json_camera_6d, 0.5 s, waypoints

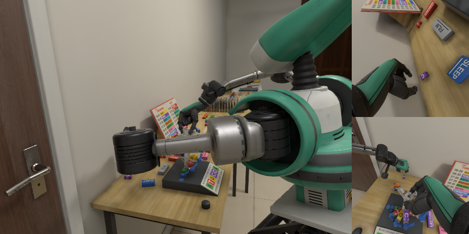R 44 59 954, -14 98 -16, -91 -6 42, 10, tips 17 30 124, 16 64 125, 7 45 62, -10 43 56, -22 42 51. L -224 217 995, -42 87 26, -7 26 -96, 17, tips 15 -24 124, 15 -70 125, 6 -43 74, -10 -40 66, -22 -39 59. Base. Camera 519, -4 -97 -25
{"right": {"position": [0.044, 0.059, 0.954], "rotation": [-0.396, -0.203, -0.895, -0.907, -0.063, 0.416], "gripper": 0.010, "thumb": [0.017, 0.030, 0.124], "index": [0.016, 0.064, 0.125], "middle": [0.007, 0.045, 0.062], "ring": [-0.010, 0.043, 0.056], "little": [-0.022, 0.042, 0.051]}, "left": {"position": [-0.224, 0.217, 0.995], "rotation": [0.904, 0.425, 0.046, -0.071, 0.256, -0.964], "gripper": 0.017, "thumb": [0.015, -0.024, 0.124], "index": [0.015, -0.070, 0.125], "middle": [0.006, -0.043, 0.074], "ring": [-0.010, -0.040, 0.066], "little": [-0.022, -0.039, 0.059]}, "base": [0.000, 0.000, 0.000]}

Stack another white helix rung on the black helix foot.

{"right": {"position": [0.046, 0.102, 0.966], "rotation": [-0.349, -0.208, -0.914, -0.927, -0.070, 0.369], "gripper": 0.000, "thumb": [0.016, 0.041, 0.121], "index": [0.017, 0.054, 0.122], "middle": [0.007, 0.045, 0.062], "ring": [-0.010, 0.043, 0.056], "little": [-0.022, 0.042, 0.051]}, "left": {"position": [-0.224, 0.218, 0.995], "rotation": [0.904, 0.425, 0.046, -0.071, 0.257, -0.964], "gripper": 0.017, "thumb": [0.015, -0.024, 0.124], "index": [0.015, -0.069, 0.125], "middle": [0.006, -0.044, 0.074], "ring": [-0.010, -0.041, 0.065], "little": [-0.021, -0.039, 0.059]}, "base": [0.000, 0.000, 0.000]}
